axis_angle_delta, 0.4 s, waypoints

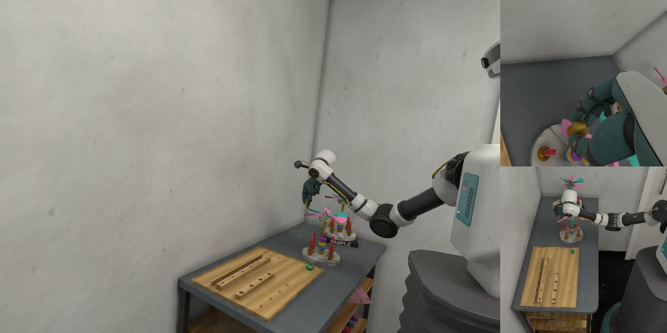R 478 -522 263, 1 1 -100, 41 -91 0, 14, tips 15 31 124, 24 59 125, 6 62 125, -10 42 56, -22 42 51. Base. Camera 319 748 545, 32 -94 -12, -94 -34 9

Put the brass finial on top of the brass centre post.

position: -6.6 -5.2 1.8; rotation: 0.01 0.02 -1.00 12.8; gripper: 0.0; thumb: 0.1 1.0 -0.2; index: -0.1 -0.5 -0.2; middle: 0.0 -0.4 -0.2; ring: 0.0 -0.1 0.1; little: 0.1 -0.1 0.1
base: 0.0 0.0 0.0
